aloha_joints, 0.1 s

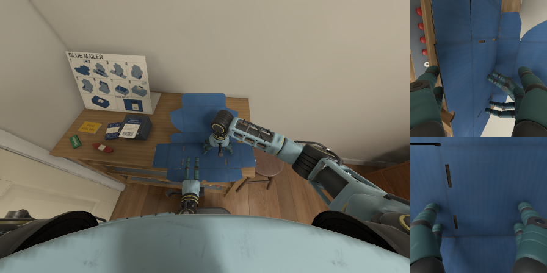R joints 45 23 -70 92 49 -90 -29, 427 -62 814, 1 0 -100, -1 100 0, 112, tips 19 -67 131, 19 67 131, -19 67 131, -19 -67 131. L joints 1 31 -82 119 -55 -83 -92, 306 52 831, 86 0 -51, 51 1 86, 112, tips 18 66 131, 19 -66 131, -19 -66 131, -19 66 131. Torso joints 740. Base. Head 0 58. Camera 118 -1 1426, 53 0 -85, 0 -100 0
[0.014, 0.540, -1.431, 2.081, -0.952, -1.454, -1.605, 1.00, 0.018, 0.066, 0.131, 0.019, -0.066, 0.131, -0.019, -0.066, 0.131, -0.019, 0.066, 0.131, 0.781, 0.401, -1.215, 1.613, 0.852, -1.579, -0.505, 1.00, 0.019, -0.067, 0.131, 0.019, 0.067, 0.131, -0.019, 0.067, 0.131, -0.019, -0.067, 0.131, 0.740, 0.000, 0.000, 0.000, 0.000, 1.012]

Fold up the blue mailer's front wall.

[0.009, 0.578, -1.441, 2.107, -1.004, -1.461, -1.583, 1.00, 0.018, 0.066, 0.131, 0.019, -0.066, 0.131, -0.019, -0.066, 0.131, -0.019, 0.066, 0.131, 0.766, 0.395, -1.225, 1.579, 0.847, -1.550, -0.521, 0.92, 0.019, -0.064, 0.132, 0.019, 0.066, 0.131, -0.019, 0.066, 0.131, -0.019, -0.064, 0.132, 0.738, 0.000, 0.000, 0.000, 0.000, 1.012]
